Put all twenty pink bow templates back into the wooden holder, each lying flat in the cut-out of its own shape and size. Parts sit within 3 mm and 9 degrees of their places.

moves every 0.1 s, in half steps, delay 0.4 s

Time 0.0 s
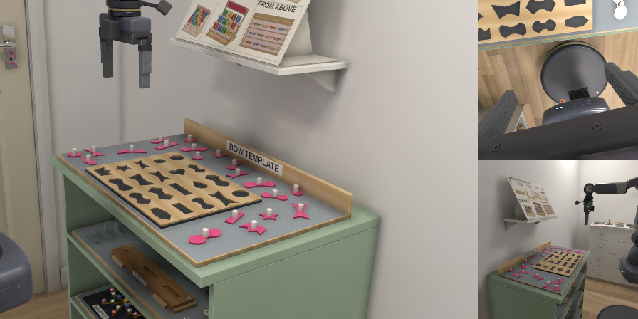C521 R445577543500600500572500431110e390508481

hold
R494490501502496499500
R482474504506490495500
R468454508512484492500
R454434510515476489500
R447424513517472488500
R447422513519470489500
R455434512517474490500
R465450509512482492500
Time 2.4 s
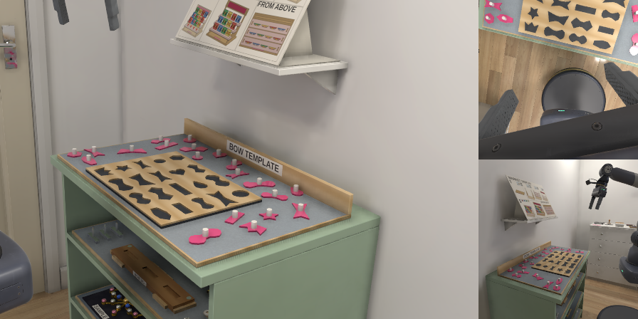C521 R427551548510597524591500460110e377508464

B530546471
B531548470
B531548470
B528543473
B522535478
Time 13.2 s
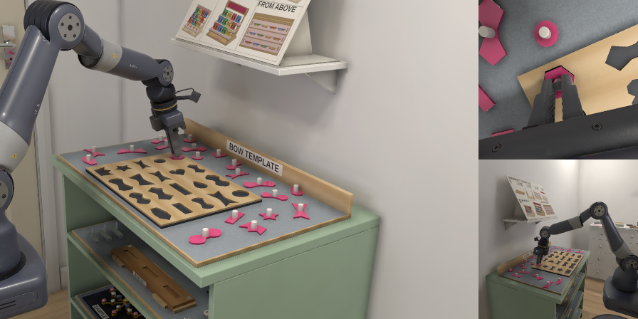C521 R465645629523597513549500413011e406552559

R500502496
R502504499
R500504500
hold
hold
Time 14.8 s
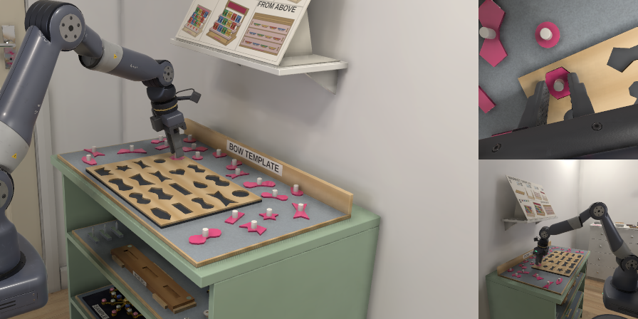C521 R465644629523596514550500413030e407553559

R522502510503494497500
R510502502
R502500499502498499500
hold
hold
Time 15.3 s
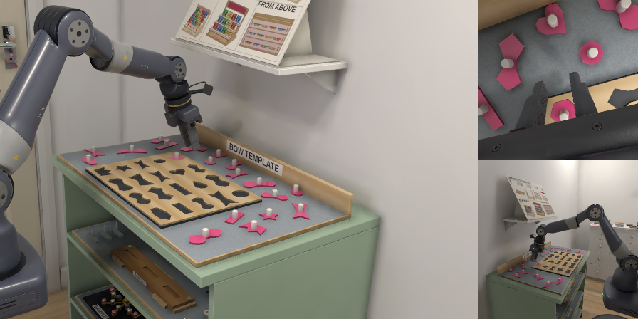C521 R477641635527594520559500420030e411556562

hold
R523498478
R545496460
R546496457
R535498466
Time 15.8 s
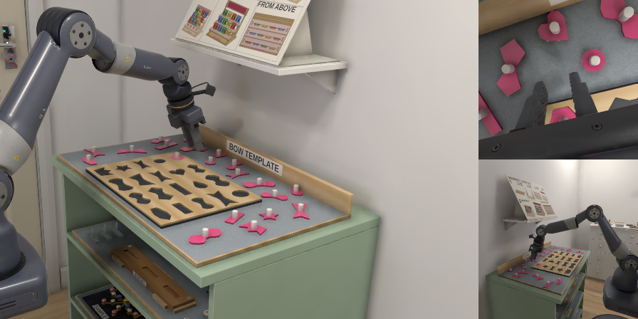C521 R477642635527594521560500420030e412556562

R520498482
R506498493
hold
hold
R502512499500500500496
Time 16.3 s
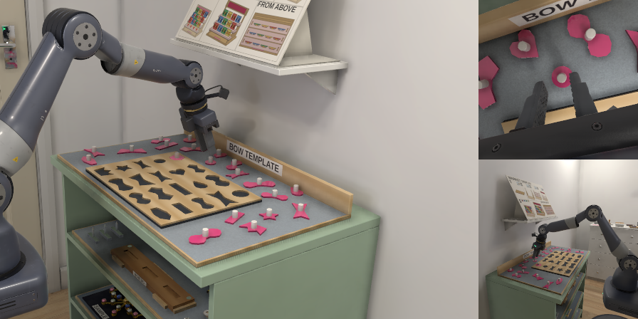C521 R487641627527594521560500420030e416556558

R503526501500500500490
R503528501
R503516501
R502506499
hold
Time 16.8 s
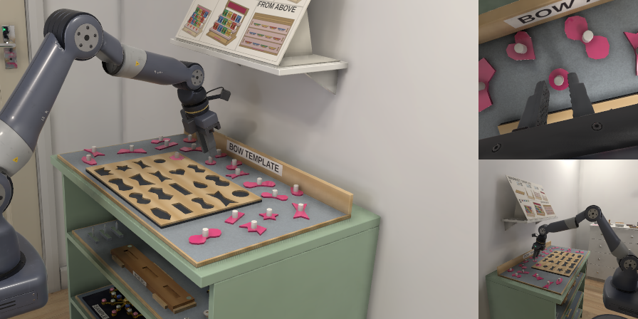C521 R487644627527594520560500420020e417557559

hold
R499498498500500500487
hold
hold
hold
R499496498
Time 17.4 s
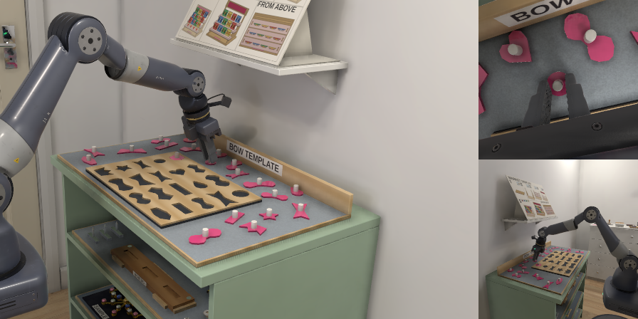C521 R488647627527594520560500420014e418558560

R497486499
R492472497
R473466493
R449466488
R422474483
R405484479
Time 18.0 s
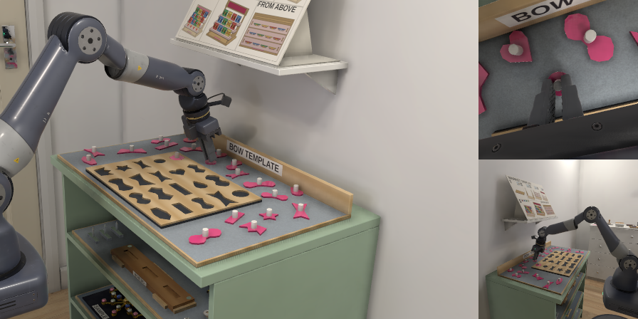C521 R487645627527594520560500420011e417557559

R404494478
R411502479
R429510484
R449514488
R470516492
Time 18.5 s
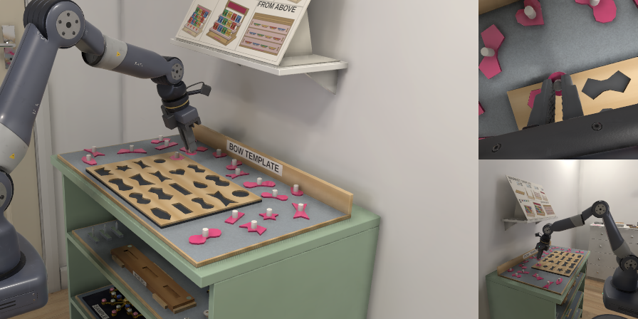C521 R469639624528594521560500420011e403547551

R484514494
R492508497
hold
hold
hold
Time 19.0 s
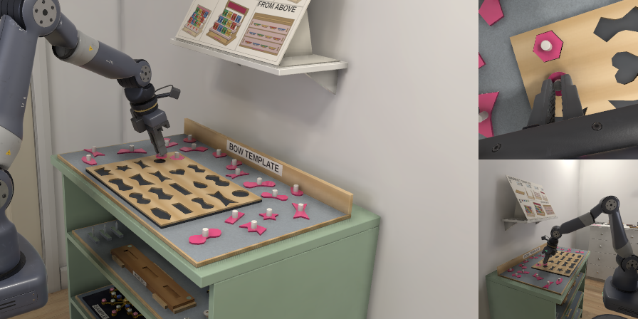C521 R454643620527594520560500420011e397544548

R500504500
R500508500
R503508501
hold
R501500502
R498498501
